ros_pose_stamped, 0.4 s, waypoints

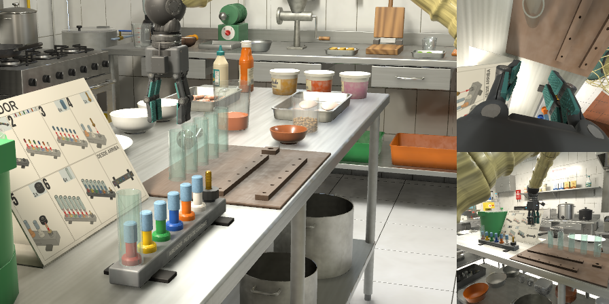R 822 -302 1071, -1 1 -100, -92 40 1, 55. Base. Camera 803 1325 1388, -6 -97 -24, -100 7 -1
pose: {position: {x: 0.8222, y: -0.3023, z: 1.0714}, orientation: {x: 0.550, y: -0.835, z: -0.005, w: 0.002}}
gripper: {position: 0.0550}
base: {forward: 0.0000, left: 0.0000, turn_left: 0.000}

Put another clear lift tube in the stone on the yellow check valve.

pose: {position: {x: 0.8072, y: -0.4201, z: 1.0496}, orientation: {x: 0.550, y: -0.835, z: -0.003, w: 0.005}}
base: {forward: 0.0001, left: 0.0001, turn_left: 0.000}
